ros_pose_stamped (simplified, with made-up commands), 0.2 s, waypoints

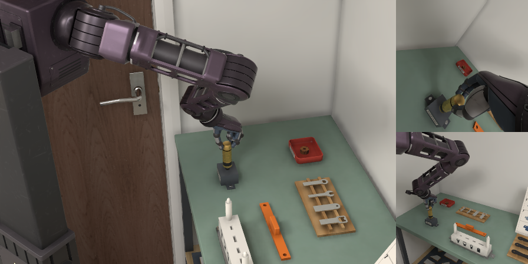R 403 -253 979, 0 1 -100, 90 -44 -1, 18, tips 12 21 105, 20 52 105, 5 52 105, -9 36 47, -18 35 43. Base. Camera -755 -1163 2041, 62 54 -57, 64 -77 -4
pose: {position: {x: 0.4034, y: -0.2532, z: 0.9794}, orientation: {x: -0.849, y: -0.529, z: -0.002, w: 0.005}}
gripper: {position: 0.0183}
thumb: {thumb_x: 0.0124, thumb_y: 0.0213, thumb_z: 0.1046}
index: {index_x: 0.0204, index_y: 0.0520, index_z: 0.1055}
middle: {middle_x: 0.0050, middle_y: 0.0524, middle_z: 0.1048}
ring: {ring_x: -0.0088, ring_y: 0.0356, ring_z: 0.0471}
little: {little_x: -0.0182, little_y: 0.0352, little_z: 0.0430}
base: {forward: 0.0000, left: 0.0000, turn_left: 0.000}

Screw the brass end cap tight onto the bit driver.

pose: {position: {x: 0.4028, y: -0.2530, z: 0.9789}, orientation: {x: -0.917, y: -0.399, z: 0.001, w: 0.003}}
gripper: {position: 0.0037}
thumb: {thumb_x: 0.0154, thumb_y: 0.0367, thumb_z: 0.1004}
index: {index_x: 0.0184, index_y: 0.0418, index_z: 0.1019}
middle: {middle_x: 0.0049, middle_y: 0.0469, middle_z: 0.1026}
ring: {ring_x: -0.0089, ring_y: 0.0357, ring_z: 0.0468}
little: {little_x: -0.0178, little_y: 0.0348, little_z: 0.0430}
base: {forward: -0.0001, left: 0.0000, turn_left: 0.000}
